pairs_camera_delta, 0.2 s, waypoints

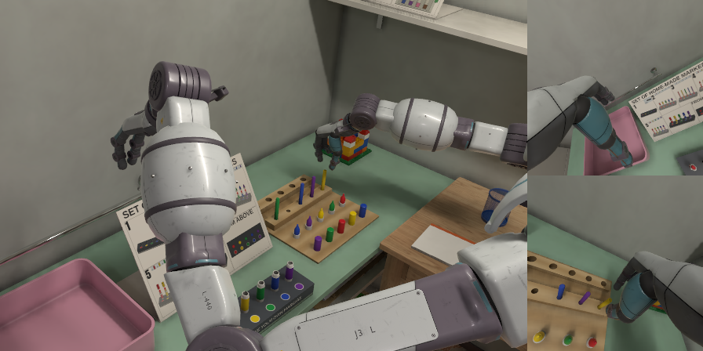R 206 -49 1771, -5 84 53, -57 -46 68, 21, tips 21 29 153, 22 87 155, 8 54 93. L -224 -7 1074, -5 84 54, 77 38 -52, 119, tips 22 14 152, 30 -130 154, 6 -130 154. Base. Camera 1050, 6 -84 -54

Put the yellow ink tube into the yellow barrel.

R: position x=+2 y=+5 z=+10 rotation rx=+0.2 ry=-0.1 rz=+0.1 grip=-1 thumb thumb_x=+0 thumb_y=-1 thumb_z=+1 index index_x=+0 index_y=+0 index_z=+0 middle middle_x=+0 middle_y=+0 middle_z=+0 | L: position x=+0 y=+0 z=+0 | base forward=+0 left=+0 turn_left=+0.0
